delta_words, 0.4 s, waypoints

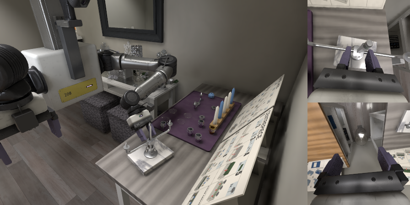R -282 261 297, 0 100 0, 62 0 79, 94. L -35 477 573, 46 71 -54, -77 1 -64, 40. Base. Camera 593, -1 48 88, 100 2 0

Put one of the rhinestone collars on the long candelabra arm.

R right 0 L left 5 up 33 away 44 ccw 2
